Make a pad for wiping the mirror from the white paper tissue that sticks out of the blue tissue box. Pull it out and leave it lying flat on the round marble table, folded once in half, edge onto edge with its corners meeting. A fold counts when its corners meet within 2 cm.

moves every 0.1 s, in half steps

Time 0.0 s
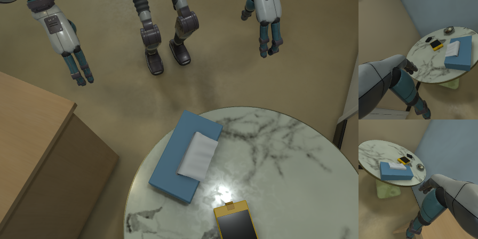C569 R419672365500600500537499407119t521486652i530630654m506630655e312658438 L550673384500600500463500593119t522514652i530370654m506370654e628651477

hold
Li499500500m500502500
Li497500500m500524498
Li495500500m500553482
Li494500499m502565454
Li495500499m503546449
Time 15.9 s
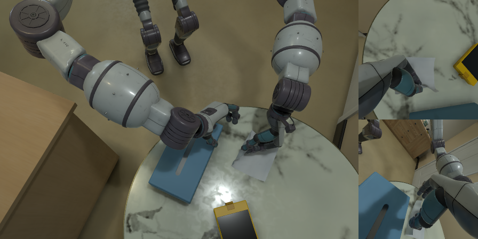C569 R527713322538591480557494582078t522509653i530607655m506607655e403643368 L551734311426562474434427516000t521452654i525434656m509445583e595689444

hold
hold
hold
hold
hold
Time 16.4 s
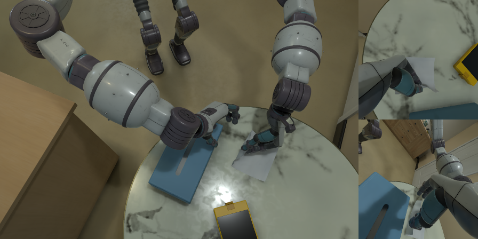C569 R527713322538591480557494582078t522509653i530607655m506607655e403643368 L551734311426562474434427516000t521452654i525434656m509445583e595689444

hold
hold
hold
hold
hold
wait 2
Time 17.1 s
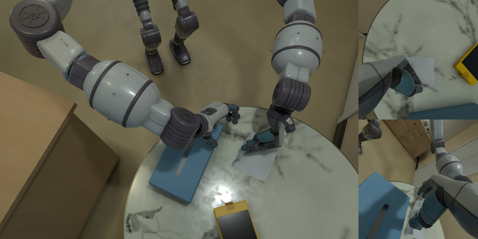C569 R527713322538591480557494582078t522509653i530607655m506607655e403643368 L551734311426562474434427516000t521452654i525434656m509445583e595689444

hold
hold
hold
hold
hold
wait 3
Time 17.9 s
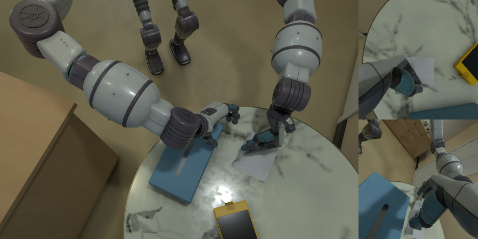C569 R527713322537591480557494582078t522509653i530607655m506607655e403643368 L551734311426562474434427516000t521452654i525434656m509445583e595689444

hold
hold
hold
hold
hold
hold
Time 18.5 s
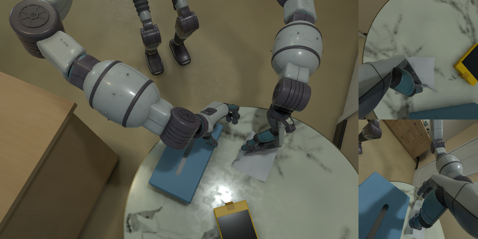C569 R527713322538591480557494582078t522509653i530607655m506607655e403643368 L551734311426562474434427516000t521452654i525434656m509445583e595689444

hold
hold
hold
hold
hold
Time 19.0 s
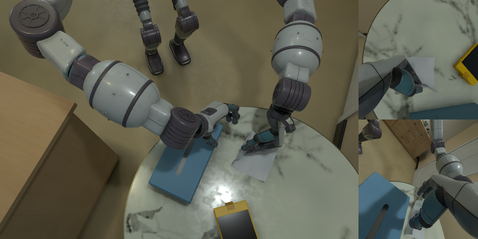C569 R527713322538591480557494582078t522509653i530607655m506607655e403643368 L551734311426562474434427516000t521452654i525434656m509445583e595689444

hold
hold
hold
hold
hold
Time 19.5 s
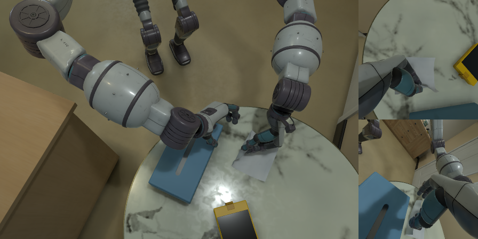C569 R527713322538591480557494582078t522509653i530607655m506607655e403643368 L551734311426562474434427516000t521452654i525434656m509445583e595689444

hold
hold
hold
hold
hold
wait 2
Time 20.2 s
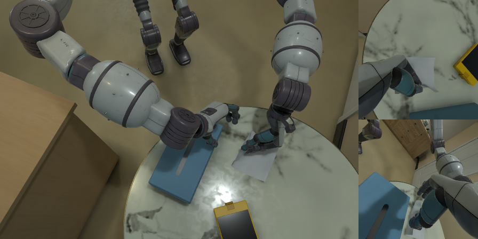C569 R527713322538591480557494582078t522509653i530607655m506607655e403643368 L551734311426562474434427516000t521452654i525434656m509445583e595689444

hold
hold
hold
hold
hold
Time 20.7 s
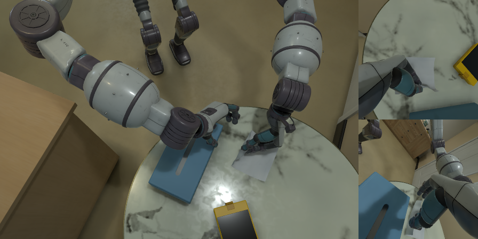C569 R527713322538591480557494582078t522509653i530607655m506607655e403643368 L551734311426562474434427516000t521452654i525434656m509445583e595689444

hold
hold
hold
hold
hold
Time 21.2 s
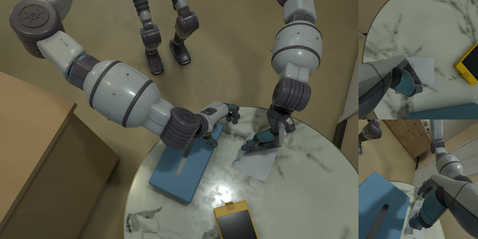C569 R527713322538591480557494582078t522509653i530607655m506607655e403643368 L551734311426562474434427516000t521452654i525434656m509445583e595689444

hold
hold
hold
hold
hold
hold
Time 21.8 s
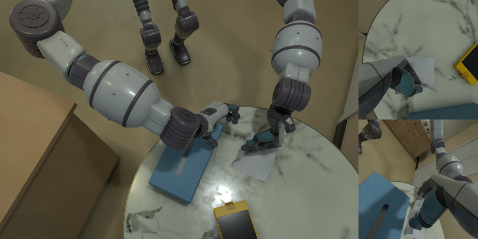C569 R527713322538591480557494582078t522509653i530607655m506607655e403643368 L551734311426562474434427516000t521452654i525434656m509445583e595689444

hold
hold
hold
hold
hold
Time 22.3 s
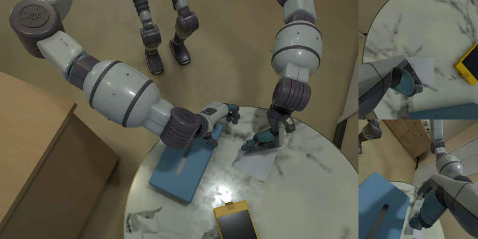C569 R527713322538591480557494582078t522509653i530607655m506607655e403643368 L551734311426562474434427516000t521452654i525434656m509445583e595689444

hold
hold
hold
hold
hold
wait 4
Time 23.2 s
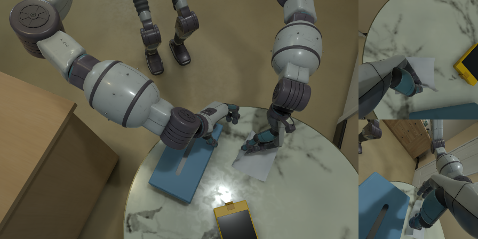C569 R527713322538591480557494582078t522509653i530607655m506607655e403643368 L551734311426562474434427516000t521452654i525434656m509445583e595689444

hold
hold
hold
hold
hold
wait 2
